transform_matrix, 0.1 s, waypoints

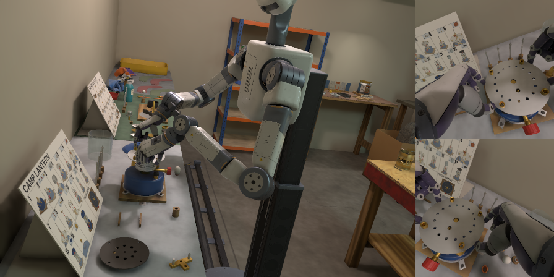R 483 -69 976, -3 33 -94, 100 9 0, 32, tips 15 14 124, 15 80 126, 6 44 74, -10 40 66, -22 39 60. L 469 75 975, 3 -34 -94, -100 -10 0, 32, tips 15 -14 124, 15 -79 125, 6 -44 74, -10 -40 66, -21 -39 60. Base. Camera 513 1325 1538, -19 -92 -33, -98 14 15
right matrix: -0.089 0.996 -0.028 0.483 0.938 0.093 0.334 -0.069 0.336 0.004 -0.942 0.976; gripper: 0.032; thumb: 0.015 0.014 0.124; index: 0.015 0.080 0.126; middle: 0.006 0.044 0.074; ring: -0.010 0.040 0.066; little: -0.022 0.039 0.060
left matrix: 0.092 -0.995 0.035 0.469 -0.936 -0.099 -0.338 0.075 0.340 -0.001 -0.940 0.975; gripper: 0.032; thumb: 0.015 -0.014 0.124; index: 0.015 -0.079 0.125; middle: 0.006 -0.044 0.074; ring: -0.010 -0.040 0.066; little: -0.021 -0.039 0.060
base: 0.000 0.000 0.000

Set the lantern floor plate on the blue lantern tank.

right matrix: -0.103 0.994 -0.032 0.481 0.934 0.107 0.340 -0.066 0.341 0.005 -0.940 0.964; gripper: 0.018; thumb: 0.020 0.017 0.125; index: 0.015 0.077 0.125; little: -0.021 0.040 0.058
left matrix: 0.081 -0.996 0.029 0.469 -0.938 -0.086 -0.335 0.073 0.336 0.000 -0.942 0.964; gripper: 0.018; thumb: 0.021 -0.017 0.124; index: 0.015 -0.078 0.125; middle: 0.006 -0.044 0.073; ring: -0.010 -0.041 0.065
